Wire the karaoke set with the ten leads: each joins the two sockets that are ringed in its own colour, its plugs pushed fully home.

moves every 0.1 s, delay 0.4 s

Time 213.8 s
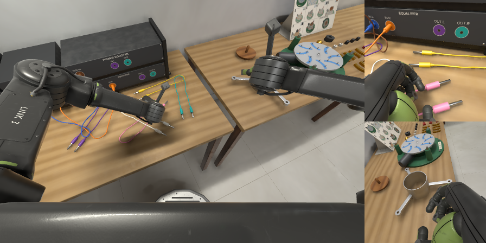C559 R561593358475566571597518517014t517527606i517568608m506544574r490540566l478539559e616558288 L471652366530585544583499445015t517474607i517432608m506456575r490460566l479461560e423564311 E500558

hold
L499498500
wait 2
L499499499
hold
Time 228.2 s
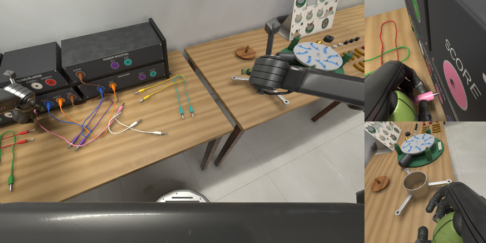C558 R561592359475566571597518517014t517527606i517568608m506544574r490540566l478539559e616558290 L334647352495588546589483541000t515464605i518443608m506455562r490457556l478458551e379560279 E500558

L500499509498500504500
L500498506502501495500
L500498504507501484500t506474480i508532474
L499497504510501479500
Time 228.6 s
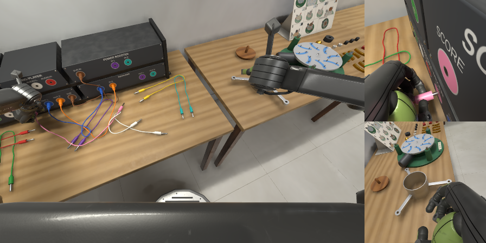C558 R561592359475566571597517517014t517527606i517568608m506544574r490540566l478539559e616558290 L334647353486589543591494542000t515463605i518443608m506455562r490457556l478458551e381561282 E500558

L498497505509501482500
L499497505506501488500
L500497505501501499500
L500498505497501508500
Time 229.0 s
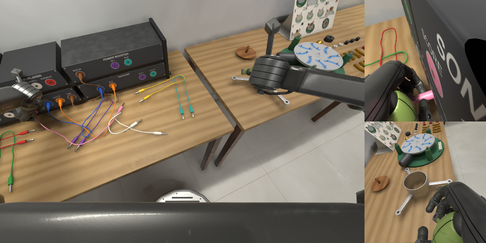C559 R561593359475566571597517517014t517527606i517568608m506544574r490540566l478539559e616558289 L334647354492589545590487542000t515463604i518442607m506455562r490457556l478458551e381561281 E500558

L500498505496501510500
L500497505497501509500
L500497505499501506500
hold
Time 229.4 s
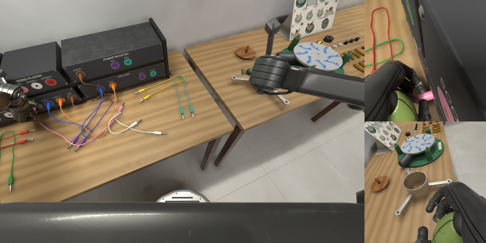C558 R561592359475566571597517517014t517527606i517568608m506544574r490540566l478539559e616558290 L334647355506586551586470541000t514463604i518442608m506455562r490457556l478458551e380562279 E500558

hold
hold
L499497506
L499497507500501500500
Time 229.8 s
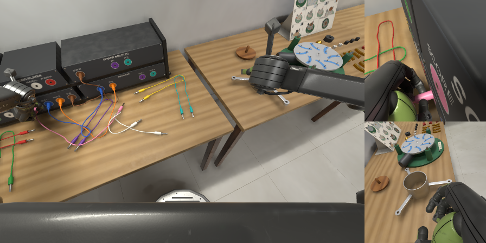C558 R561592359475566571597517517014t517527606i517568608m506544574r490540566l478539559e616558289 L334647355495588547589483542000t515463604i518442608m506455562r490457556l478458551e381562281 E500558

L498497509
L497498511
hold
hold
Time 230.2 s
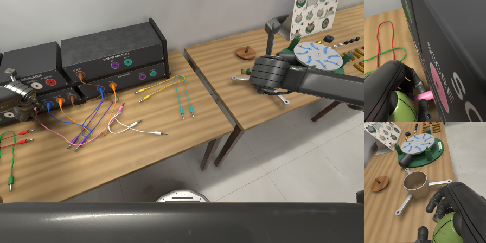C558 R561592359475566571597517517014t517527606i517568608m506544574r490540566l478539559e616558290 L334647355495588547589483542000t514463604i518442608m506455562r490457556l478458551e381562281 E500558

L497498509
hold
hold
L499498504t507480487i506527482
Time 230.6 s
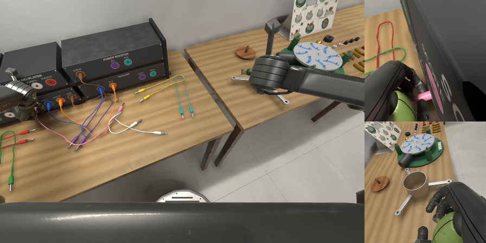C558 R561592359475566571597518517014t517527606i517568608m506544574r490540566l478539559e615558290 L334647356495589546589483542000t512462603i518442608m506455562r490457556l478458551e382563283 E500558

L501498499500500500500t503493497i502511496
L501498499t500501500i500499500
L501499500t499503500i500497499
L502499500t499505501i499496499
Lt502511502i499491499m500501505r500502504l500501503
L501497497t504510503i499491499m500501506r500501504
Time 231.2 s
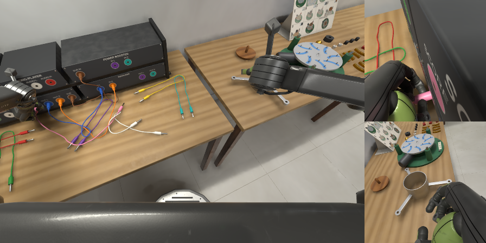C558 R561592359475566571597517517014t517527606i517568608m506544574r490540566l478539559e616558290 L334647355495588547589483542000t513462604i518442608m506455562r490457556l478458551e381562281 E500558

L501494495t504506501i499494499m500500506r500502507l501502506
L503489492t504504501i500499500m500500506l501501503e494490493
L505485487t502501500i500502500m500500505r500500504e490486487
L508484476t501500500m500501505r500500502l500500502e484484474
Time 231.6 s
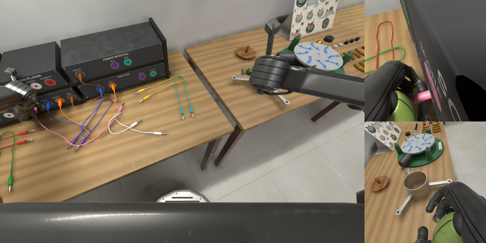C559 R561593359475566571597517517014t517527606i517568608m506544574r490540566l478539559e616558289 L335647355495588546589483542007t512468605i518436608m506455563r490458556l478459551e382561280 E500558

L513487465i500501500r500500502e481484464
L519490454r500500502
L523494447r500500502l500500502
L525495443
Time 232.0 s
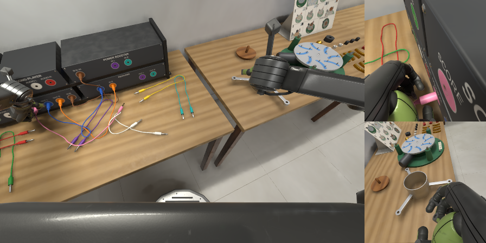C559 R561593358475566571597517517014t517527606i517568608m506544574r490540566l478539559e616558288 L335644352495588546589483542016t517474606i517431607m506455570r490460563l479460556e378557276 E500558

L526496443
L527497443l501500501
L526497443
L525496443
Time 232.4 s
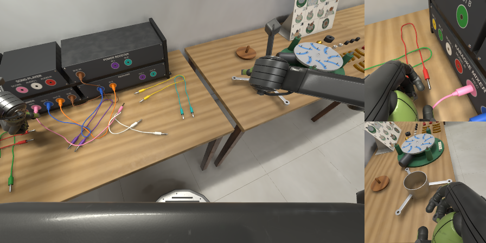C559 R561593358475566571597517517014t517527606i517568608m506544574r490540566l478539559e616558289 L343640333495588546589483542015t517474606i517432607m506456574r490459565l478461558e370552257 E500558

L525496443
L525496445
L523497450
L517498463
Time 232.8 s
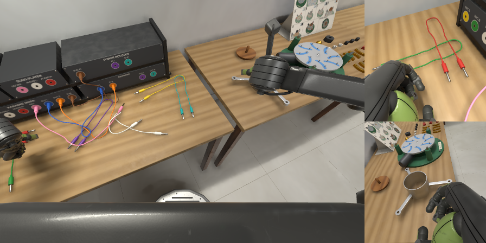C559 R561593359475566571597517517014t517527606i517568608m506544574r490540566l478539559e616558289 L354638308495588547589483542015t517474606i517432607m506456574r490459566l479461560e368552233 E500558

L511498476
L506499489
hold
hold
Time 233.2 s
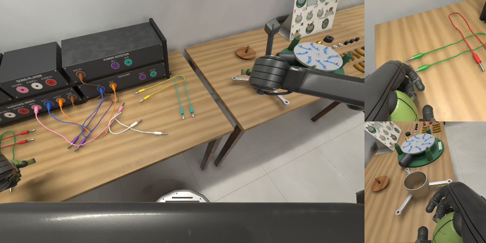C558 R561593359475566571597517517014t517527606i517568608m506544574r490540566l478539559e616558289 L364637285495588547589483542015t517474606i517432607m506456574r490459566l479461560e371549213 E500558

L500499499
hold
hold
B501506505
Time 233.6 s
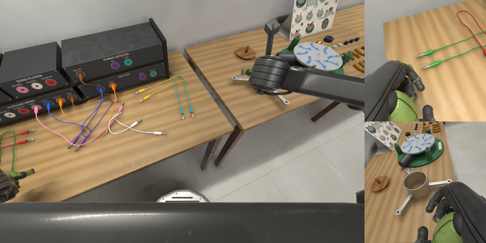C558 R561593359475566571597517517014t517527606i517568608m506544574r490540566l478539559e616558289 L367637278495588547589483542015t517474606i517432607m506456574r490459566l479461560e373547209 E500558

L501499500500500501500 B502515514
B503526525
B504536534
B505545541
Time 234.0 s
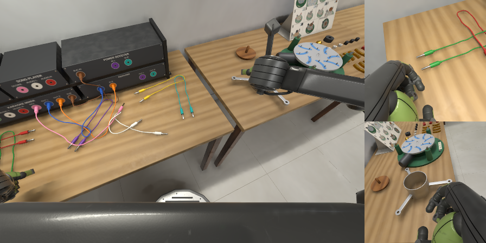C559 R561593359475566571597517517014t517527606i517568608m506544574r490540566l478539559e616558289 L367637278495588546589483542015t517474606i517432607m506456574r490459566l479461560e373547208 E500558

B506552547
B506555551
B506557553
B505557553
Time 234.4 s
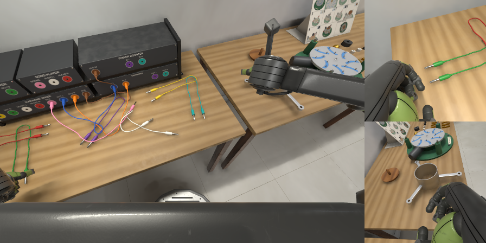C558 R560593359475566571597518518014t517527606i517568608m506544574r490540566l478539559e614558290 L366636278494588546589484542015t517474606i517432607m506456574r490459566l479461560e371547209 E500558

B505555551
B505550547
B505544542
B504536534
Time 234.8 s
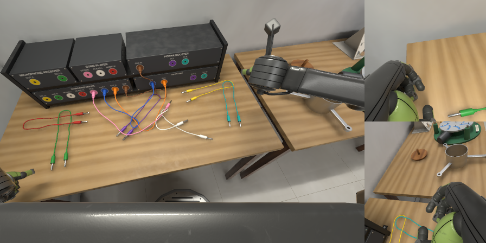C559 R561593359475566571597517517014t517527606i517568608m506544574r490540566l478539559e616558289 L367637278495589546589484542015t517474606i517432607m506456574r490459566l479461560e373547208 E500558

B503527525
B502516515
B501506506
hold
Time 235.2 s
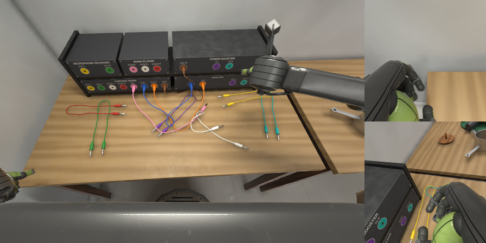C559 R561593359476566571597517517014t517527606i517568608m506544574r490540566l478539559e617558289 L368637278495588546589483542015t517474606i517432607m506456574r490459566l479461560e374547208 E500558

hold
hold
hold
hold
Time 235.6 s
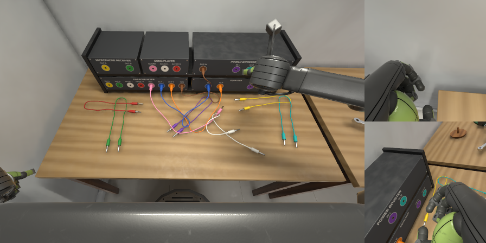C559 R562593359476566571597517517014t517527606i517568608m506544574r490540566l478539559e618558289 L368637278495588546589483542015t517474606i517432607m506456574r490459566l479461560e374547209 E500558

hold
hold
hold
L504499503500496500500
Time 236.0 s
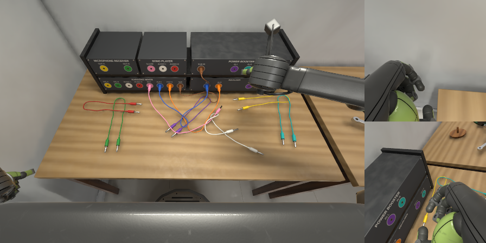C559 R561593359475566571597517517014t517527606i517568608m506544574r490540566l478539559e616558289 L367637278494588546589484542015t517474606i517432607m506456574r490459566l479461560e372547209 E500558

L507500508500490501500e491503525
L511502516500482501500e487508547
L515504522500475501500
L519503526499470501500
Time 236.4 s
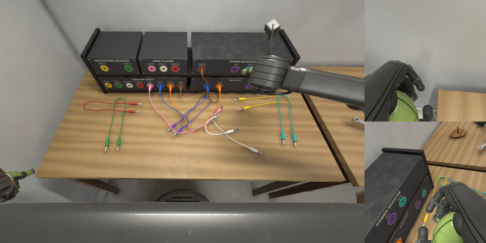C559 R561593359475566571597517517014t517527606i517568608m506544574r490540566l478539559e616558289 L367637278495588546589484542015t517474606i517432607m506456574r490459566l479461560e373547209 E500558

L520502526499469501500
L521501526499468501500
L522499525499468501500
L522499525499468501500
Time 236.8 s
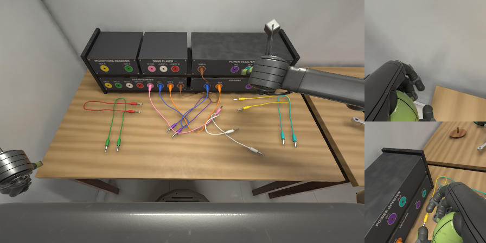C558 R561593359476566571597517517014t517527606i517568608m506544574r490540566l478539559e616558290 L371638285482588544576484563015t517474606i517432607m506456574r490459566l479461560e368551227 E500558

L522500524499468501500
L522500524499469501500e519503544
L522499525499469500500
L521499526499468500500
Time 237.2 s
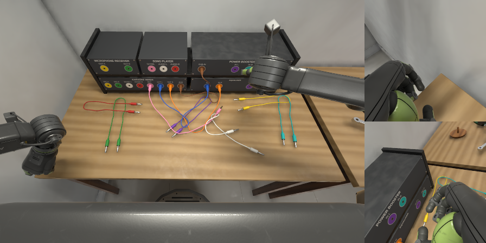C559 R561593359476566571597517517014t517527606i517568608m506544574r490540566l478539559e616558289 L379639295462588529539487591015t517474606i517432607m506456574r490459566l479461560e370554256 E500558

L521500525499468500500
L520499525499469500500
L520499525499469500500
L520500525499469499500
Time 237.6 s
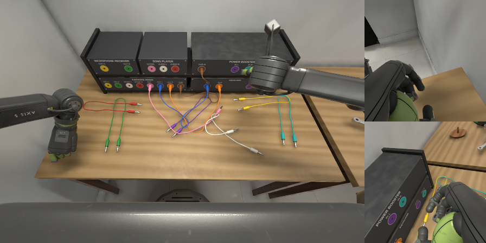C559 R561593359475566571597517517014t517527606i517568608m506544574r490540566l478539559e616558289 L386639304452587509498488599015t517474606i517432607m506456574r490459566l479461560e378556276 E500558

L519500525499469499500
L519499525499469500500
L519499525499469500500
L519500525499469499500
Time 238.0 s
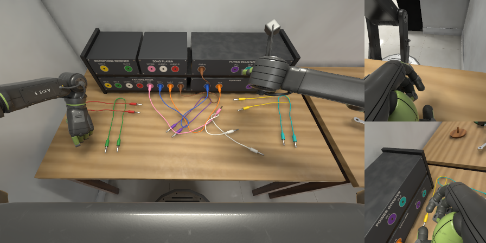C559 R561593358475566571597517517014t517527606i517568608m506544574r490540566l478539559e616558289 L397639316455587481446490584015t517474606i517432607m506456574r490459566l479461560e387561287 E500558

L518500525500469499500
L518500524500469499500
L519499524500469499500
L519499524500469499500
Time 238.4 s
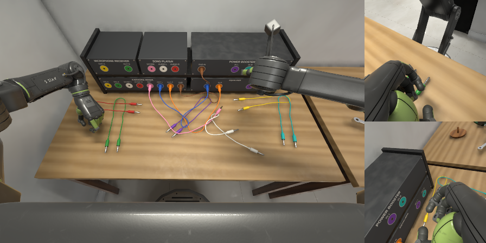C559 R561593358475566571597517517014t517527606i517568608m506544574r490540566l478539559e616558288 L406640327469587460414492550015t517474606i517432607m506456574r490459566l479461560e395566295 E500558

L518499524500468499500
L518499524500468499500
L518500524500469499500
L516502523500469498500
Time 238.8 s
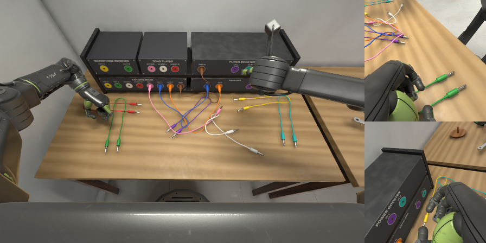C559 R561593358475566571597517517014t517527606i517568608m506544574r490540566l478539559e616558288 L415640338493586450400494504015t517474606i517432607m506456574r490459566l479461560e401570298 E500558

L514505523501468498500
L510510524501468499500
L506513524501469499500e491503490
L503516524501469499500
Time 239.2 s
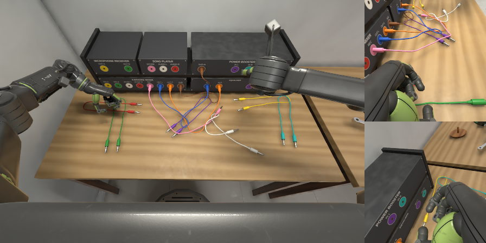C559 R561593358475566571597517517014t517527606i517568608m506544574r490540566l478539559e616558288 L424641349518586452410495457015t517474606i517432607m506456574r490459566l479461560e399572296 E500558

L503517524502468499500
L503516522502469500500
L502515520501472500500
L503511515501479500500
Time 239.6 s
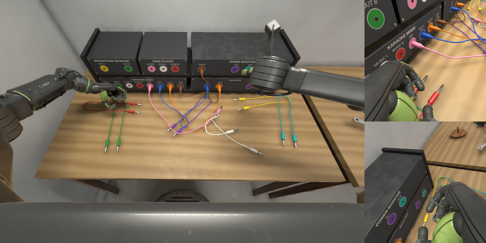C559 R561593358475566571597517517014t517527606i517568608m506544574r490540566l478539559e616558288 L430645361540585466439497420015t517474606i517432607m506456574r490459566l479461560e394573291 E500558

L503507509501487500500
L501502504501494500500
hold
hold
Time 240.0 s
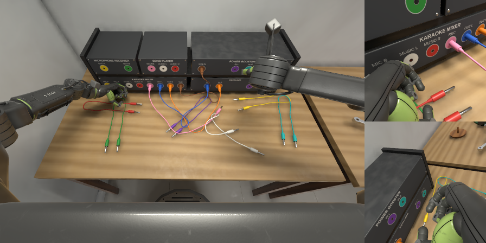C559 R561592358475566571597517517014t517527606i517568608m506544574r490540566l478539559e616558289 L431652373552585489481499402015t517474606i517432607m506456574r490459566l479461560e392575289 E500558

hold
hold
L505502498
L510505497
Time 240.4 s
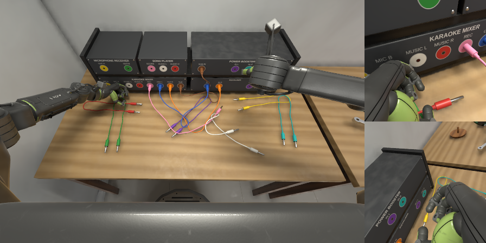C559 R561593358475566571597517517014t517527606i517568608m506544574r490540566l478539559e616558288 L431654376553585496493500400015t517474606i517432607m506456574r490459566l479461560e393575289 E500558

L514509496500499500500
L514512496
L511514497
L506512499501499500500
L502509499
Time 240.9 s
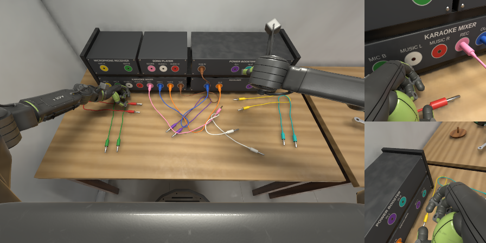C559 R561593358475566571597517517014t517527606i517568608m506544574r490540566l478539559e616558288 L434655375553585496493500400015t517474606i517432607m506456574r490459566l479461560e393576289 E500558

L501505498
L500503498
Lt499500501
Lr500501501
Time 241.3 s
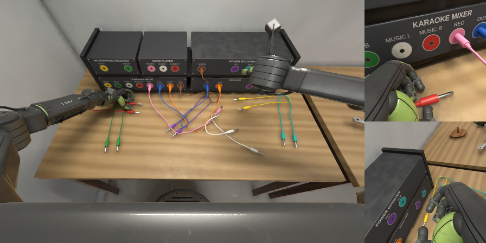C559 R561593358475566571597517517014t517527606i517568608m506544574r490540566l478539559e616558288 L438662374553585497495500400015t517474606i517432607m506456574r490459566l479461560e396580290 E500558

hold
Lt500495501i501505501
hold
hold
Li500505500
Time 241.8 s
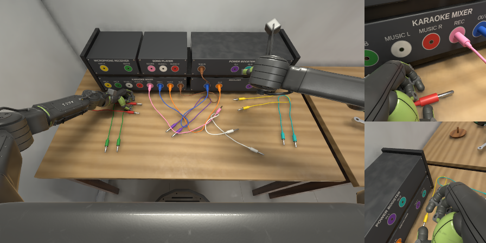C559 R561593359475566571597517517014t517527606i517568608m506544574r490540566l478539559e616558289 L438662375553585498495501400015t518474606i517432607m506456574r490460566l479461560e396581290 E500558

Li500505500r500499500
Lt499498500i500505500
Lt499497500i501505500
Lt499496500i501505500
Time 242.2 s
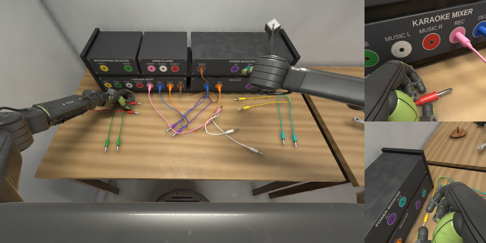C559 R561593359475566571597517517014t517527606i517568608m506544574r490540566l478539559e616558289 L438662375553585498495501400009t519470606i518437608m506456574r490460566l479461560e396581290 E500558

Lt499497500i501505500
Lt499499499i500502499
Lt499496498i500504497m500500497r500500498l500500497
Lt499495498i500504497r500500497
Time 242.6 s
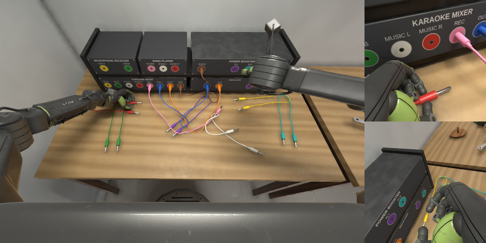C559 R561593359475566571597517517014t517527606i517568608m506544574r490540566l478539559e616558289 L438662375553585498495501400005t519468606i518441608m506456574r490460566l479461560e396581290 E500558

Lm500500497
Lm500500497r500500497l501500498
hold
Lm500500497r500500497l501499498
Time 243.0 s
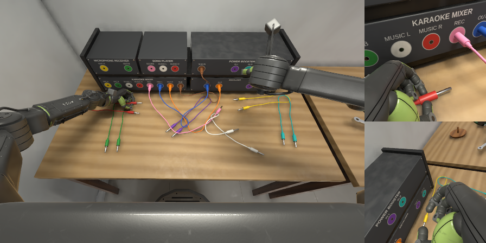C559 R561593359475566571597517517014t517527606i517568608m506544574r490540566l478539559e616558289 L438662375553585498495501400003t519467606i519443607m506456573r490459565l479461558e396581290 E500558

hold
Lt500494497i502507497m500500497r500499498l500500498
L500500498t501484491i503516490l500500499
L500497498t503474482i506524481r500499499l500499499
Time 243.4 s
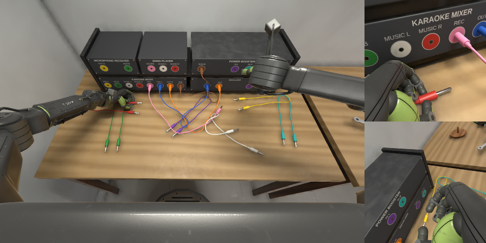C559 R561593359475566571597517517014t517527606i517568608m506544574r490540566l478539559e616558289 L438662375553585498495501400002t519466606i518443607m506456569r490460561l479460556e396581290 E500558

L500489498500499500500t504470478i506528476m500499498r500499498l500499498
L499478498501497499500t504473481i506526479m500499498r500499497
L497464497501494496500t503476485i505523483m500500497l500500498
L495454495501491493500t503481488i505521486m500500497r499499497l500499498e479460494
L493445493501488491500t502484490i504518488e478450491
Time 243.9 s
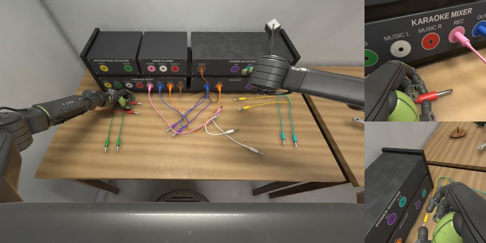C559 R561593358475566571597517517014t517527606i517568608m506544574r490540566l478539559e616558289 L438662374553585498495500400001t518466606i519443608m506456566r490459559l479460554e396580290 E500558

L492440492501485491500t502485491i504516490m500499499e480450489
L492438492501484490500r500499500
L492438492502485490500t502482489i504518487e485456480
L492437492502485490500t503479487i505521485e486463476
